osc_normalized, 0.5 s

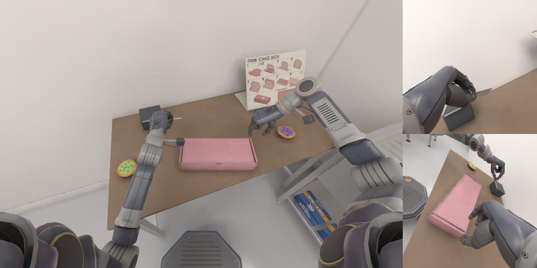R 517 -244 146, 0 0 -100, 0 100 0, 27, tips 15 18 124, 15 76 126, 6 44 74, -10 40 67, -21 39 60. L 598 140 157, 74 -16 -66, -68 -16 -72, 0, tips 16 -38 125, 21 -49 123, 4 -50 124, -10 -40 66, -21 -39 60. Base. Head 0 50. Camera 110 -1 633, 64 0 -77, 0 -100 0

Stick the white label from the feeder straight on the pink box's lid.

[0.000, -0.002, -0.025, 0.000, 0.000, 0.000, 0.55, 0.001, 0.009, -0.002, -0.004, -0.023, 0.000, 0.001, 0.001, 0.000, 0.000, 0.000, -0.006, -0.002, -0.001, -0.012, -0.244, -0.439, 0.000, -0.212, -0.071, -0.331, 0.99, 0.000, 0.000, 0.000, 0.000, 0.000, 0.000, 0.000, 0.000, 0.000, 0.000, 0.000, 0.000, 0.000, 0.000, 0.000, 0.000, 0.000, 0.000, 0.000, 0.000]
